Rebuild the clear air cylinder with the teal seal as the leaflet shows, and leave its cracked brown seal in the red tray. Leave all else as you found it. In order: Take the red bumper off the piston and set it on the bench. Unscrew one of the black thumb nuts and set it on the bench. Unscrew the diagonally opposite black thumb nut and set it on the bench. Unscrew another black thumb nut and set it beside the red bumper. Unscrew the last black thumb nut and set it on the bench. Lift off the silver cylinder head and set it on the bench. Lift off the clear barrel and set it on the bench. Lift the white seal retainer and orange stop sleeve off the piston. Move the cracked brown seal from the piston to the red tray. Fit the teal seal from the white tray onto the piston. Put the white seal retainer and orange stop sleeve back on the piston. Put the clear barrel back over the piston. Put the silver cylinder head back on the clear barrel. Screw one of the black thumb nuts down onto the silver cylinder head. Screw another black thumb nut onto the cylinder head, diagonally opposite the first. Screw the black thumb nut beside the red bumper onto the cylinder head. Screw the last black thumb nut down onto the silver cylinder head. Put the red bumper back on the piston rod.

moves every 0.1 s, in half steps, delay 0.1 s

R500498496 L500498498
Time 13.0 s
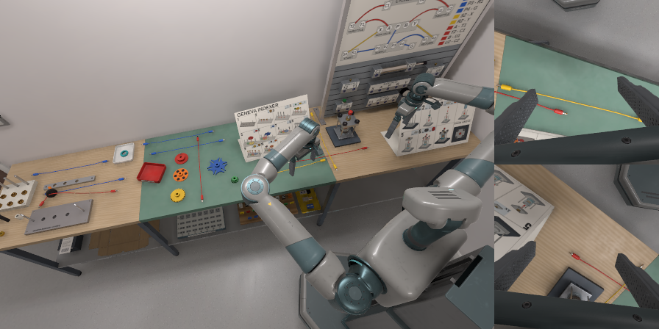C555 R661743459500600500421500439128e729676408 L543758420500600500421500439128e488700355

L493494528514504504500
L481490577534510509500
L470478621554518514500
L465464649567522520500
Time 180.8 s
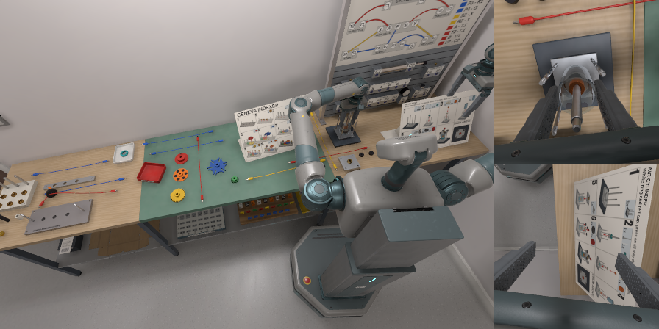C555 R721717469500600500497500600128e757674396 L618776503500600500402500481057e541709467

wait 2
L498474498
L498446498
L498412498
L498388498
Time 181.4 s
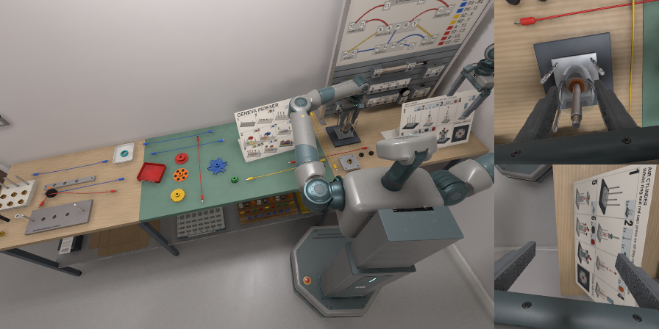C555 R721717469500600500497500600128e757674396 L618771504500600500402500481057e541705467

L499376496
L498370498
L498370498
L499370494
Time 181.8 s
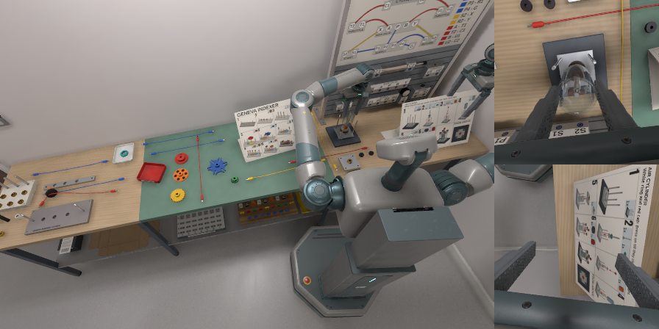C555 R721717469500600500497500600128e757674396 L618754503501600500402501481057e542697465

L507380477500492502500
L519394453500482500500e527432479
L539418418500466500500
L553442386500452500500
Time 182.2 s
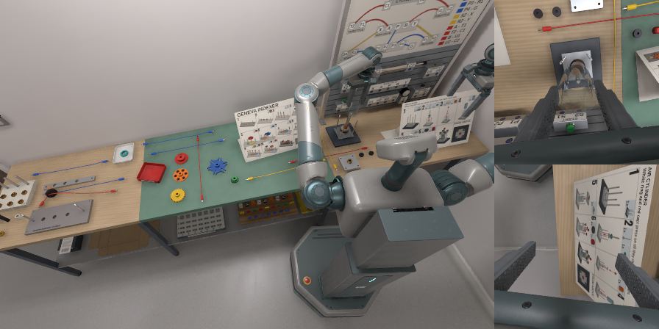C555 R721717469500600500497500600128e757674396 L620733499500600500403500476057e546683461

L561476365500440500500
L564510360500434500500
L560554371498430500500
L553588386498432500500e526508501
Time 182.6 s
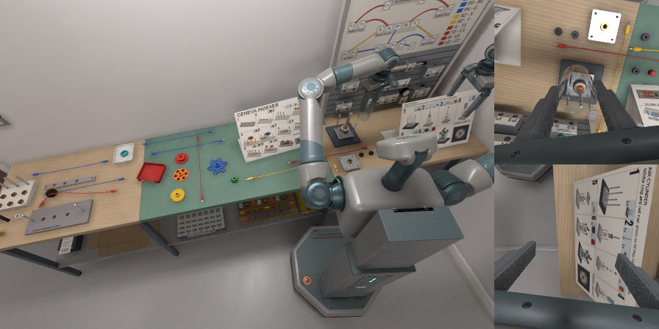C555 R721717469500600500497500600128e757674396 L629728481500600501414500449057e549677459

L544616403498434498500e527524509
L540632412498436498500e530534512
L537638418498438498500e536544515
L536638421498438498500e544544513
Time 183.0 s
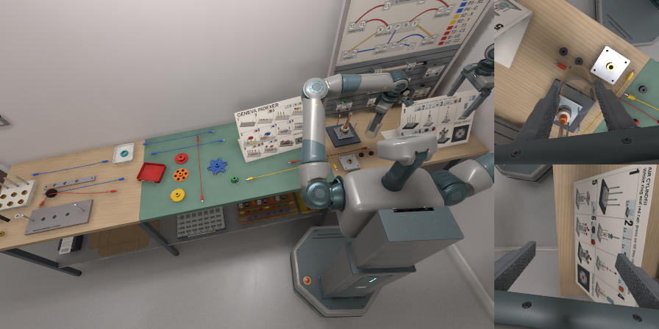C555 R721717469500600500497500600128e757674396 L638745465499600501439501421057e553679459

L533634425498442498500
L530626432498448498500
L520610449500462498500
L513592466500474500500
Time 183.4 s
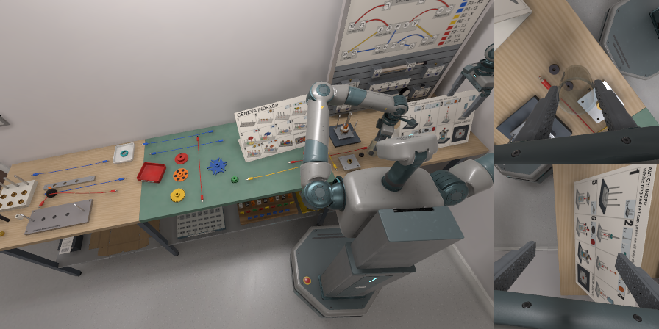C555 R721717469500600500497500600128e757674396 L644770452500600500471500404057e562688462

L506576481
L502564490
L499542496
L499522496500500498521
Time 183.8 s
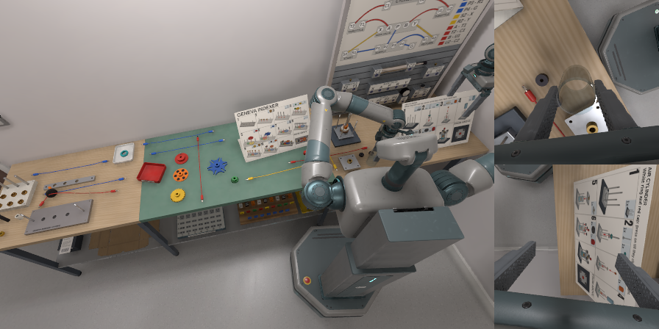C555 R721717469500600500497500600128e757674396 L646782449500600500479500402057e565693463

hold
L498500498
hold
hold
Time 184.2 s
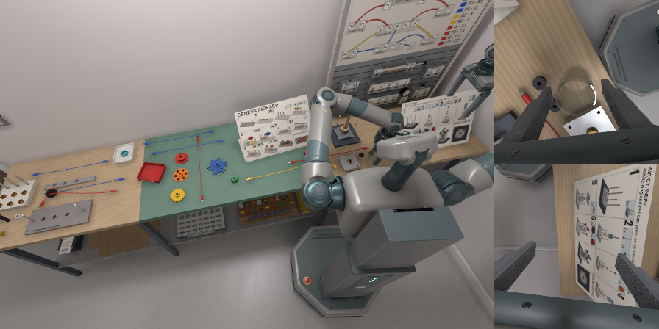C555 R721717469500600500497500600128e757674396 L646785448500600500479500402078e565695463

hold
R475496503501504506496e497504516 L498474498
R447494510500508512488e493506527 L496448501500500500495
R408492521500516520500 L485418524
R376492529501520527491 L472404551500500500486
R354490536504524533500 L454404587500502500500
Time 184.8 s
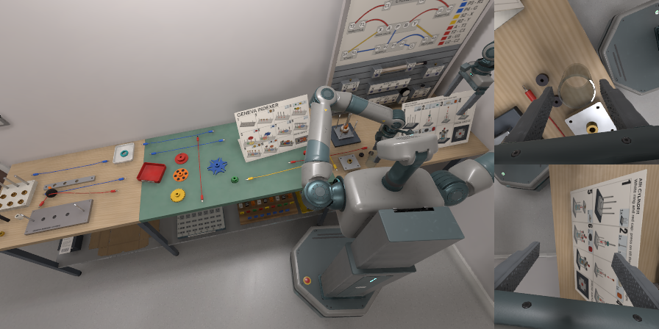C555 R715716471495600500501500600116e756674399 L645779449500600500479500402073e563691462

R344494538505526538490e474484540 L441412611500502500492
R342508538506528540500e479492535 L432420627500502500500
R344526537508528540491e488504530 L431424633500504500491
R353552534510528541500e499524526 L429424635
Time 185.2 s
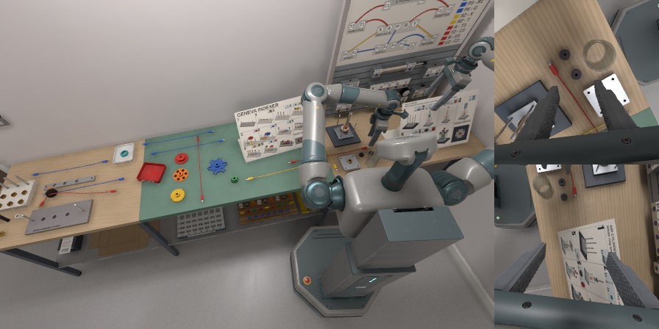C555 R687717478474596505517500598088e751672407 L636762469500600500478500402047e550686462

R363574532510528541491e508538524 L431426635502504500492
R374596530512528541500e514550521 L431426633
R382608528513528539491e516554522 L434432626502502500497
R387616527515528540500e513554525 L445456601
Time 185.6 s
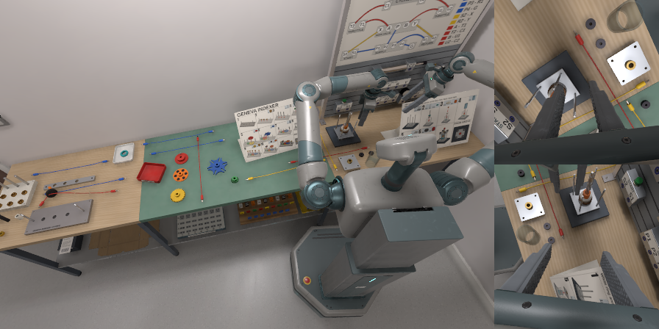C555 R668727483458590514531500595079e752676410 L626752488501600500476500403039e545685462

R391618523517528538492e510566534 L459480572502502500500
R398612523518526534500e502562543 L476498540
R404604520518522532500e490548549
R409594519517520528495e476534559
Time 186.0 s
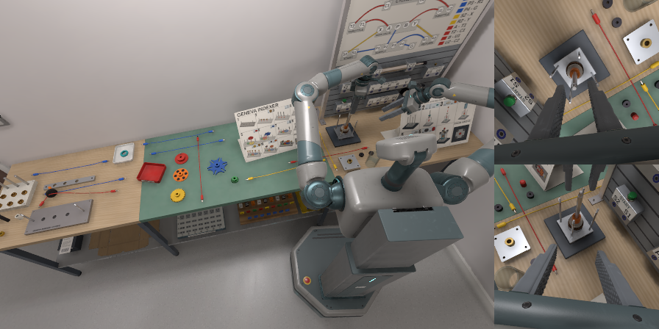C555 R649749489444577531547499588062e752686417 L619747503501600500475500403036e543685462

R413590517514516523500e470548570
R414584522511512518500e468572579
R417582528507508514500e459582586
R422576536
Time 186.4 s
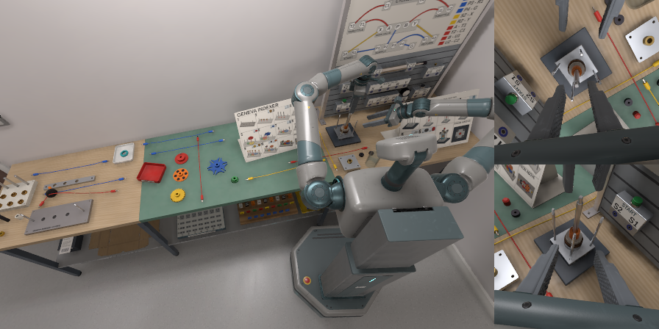C555 R635763493438567541555500583057e747695429 L618747503500600500475501403036e543685462

R432564535
R445550530504500503500
R466530518
hold
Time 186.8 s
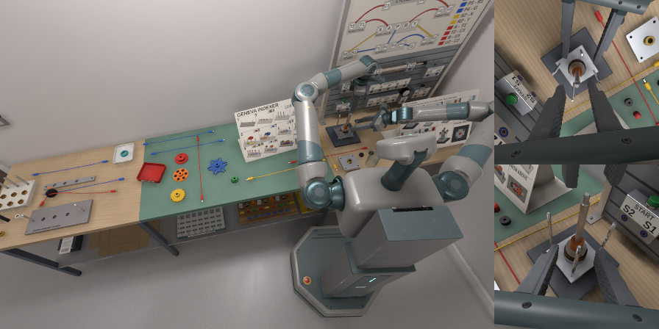C555 R625773499437565543556500583057e741702438 L618747504500600500475501403036e543685462

hold
hold
hold
hold
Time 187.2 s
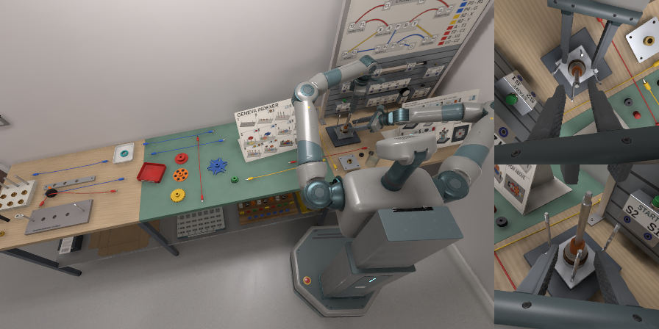C555 R623775500437564543556500583057e740705440 L618747503500600501475501403036e543685462

hold
R498498500
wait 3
R491506504 L496518497
R482516511 L496540499500500502500
R473524515 L496558499
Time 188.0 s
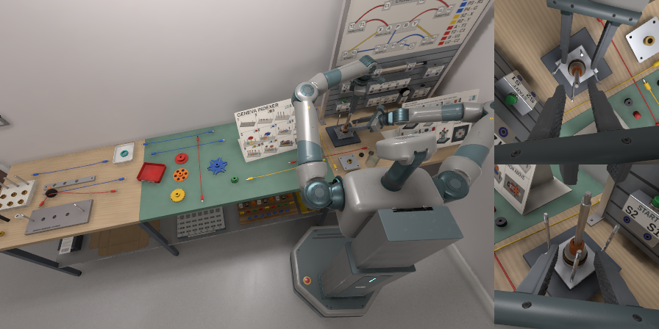C555 R623775500437564543556500583057e740705440 L618747503500600501475501403036e543685462

R470528519 L496560499
R470526519e472520529 L498544498
R473524515e472518527
R478516508
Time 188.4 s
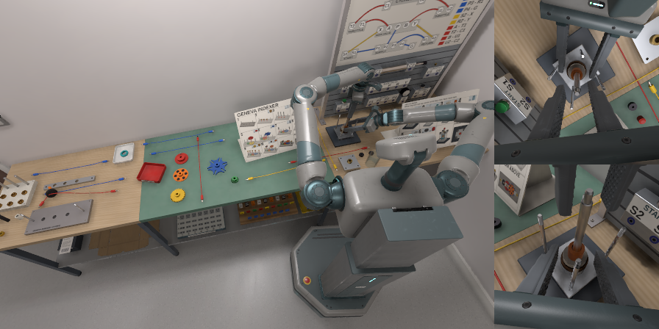C555 R619780504437564543556500583057e736709444 L618757504499600500475500403036e543690463

hold
hold
R498498500
hold
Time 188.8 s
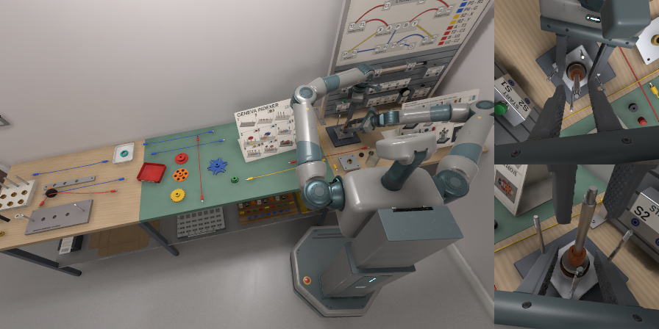C555 R617782505437564543556500583057e734710447 L618758504499600500475500403036e543690464

R498498498500500500460 L498498498500500500464
R498498498500500500460
R498498498500500500460
R498498498500500500490
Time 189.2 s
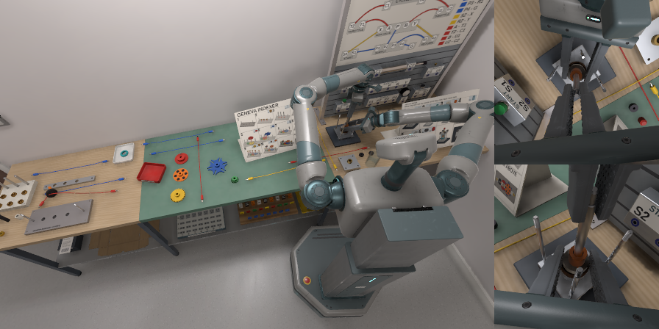C555 R617782505437564543556500583040e734710447 L618758504499600500475500403011e543691464

R498498498500500500490
R498498498500500500490
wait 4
L496502497
L496506497
R498492498
R498488498
R498482498
R498476498
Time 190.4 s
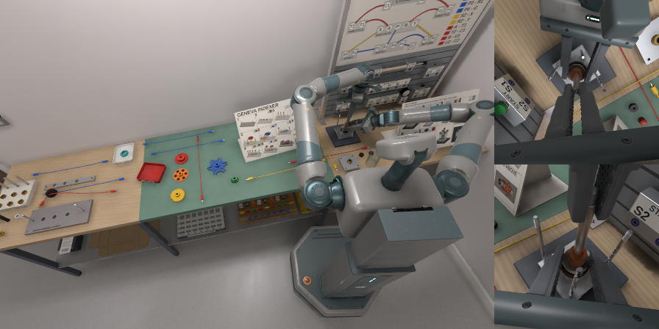C555 R617782505437565543556500583040e734710447 L618758504500600500475500403011e543691464

R498480498
R498482500
hold
hold
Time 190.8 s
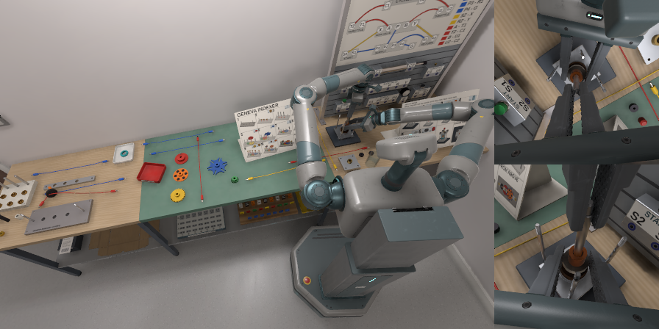C555 R617778505437564543556500583040e734707446 L618758504500600500475500403011e543691464

R498496498
hold
hold
L498498498500500500500
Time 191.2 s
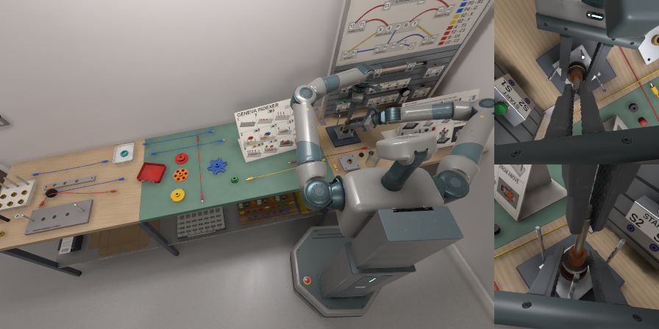C555 R617778505437564543556500583040e734707446 L618758504500600500475500403011e543691464

hold
hold
hold
L498498498500500500525
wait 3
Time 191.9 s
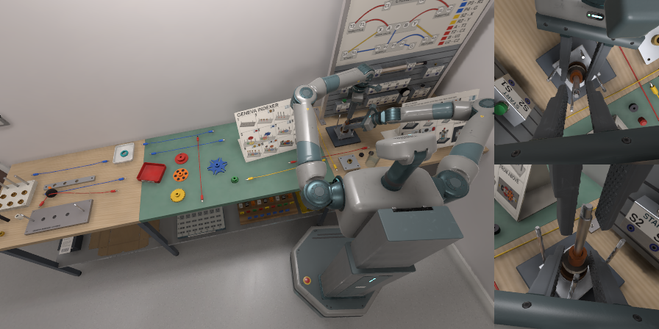C555 R617778505437564543556500583040e734707446 L618758504499600500475500403036e543691464

hold
L496484497
L497466495
L494444491499490494503
R498496498 L487432481498476487507
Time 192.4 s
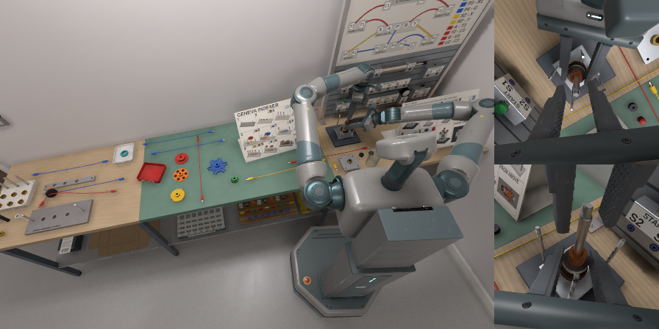C555 R617778505437564543556500583040e734707446 L618756504499600500475500403036e543690463

R498480498 L478442469498454477500
R496456497 L470464455498434469505
R496430497e496442491 L463482448501422462500
R496410497e490424488 L462492444504416460505
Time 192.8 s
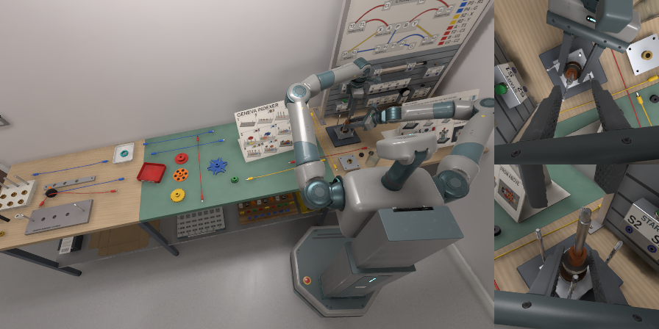C555 R617775505437564543556500583040e734705446 L616747500510600501496501400048e533686461

R498398498e491414482 L464494444510418461500
R498392498e492414478 L466496444512420462504
R498392498e492420476 L468496447515422464500
R500392498e492430476 L468496447519424467503
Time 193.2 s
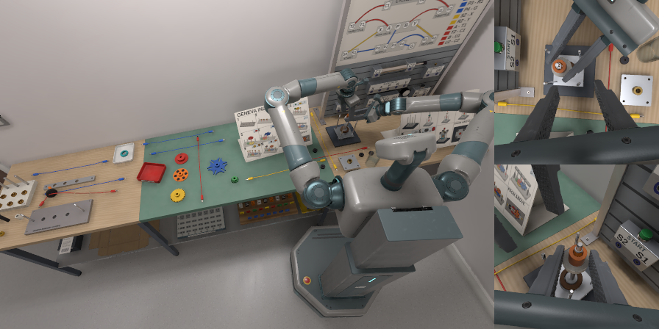C555 R617758505437564543556500583040e734689441 L609746491529594518547502412057e506683453

R516400491e509444465 L469496451520428471500
R538412483e530462453 L474496456521436476500
R575442470e562494435 L490506478515454485500
R608474458e588528417 L509520506508474491500
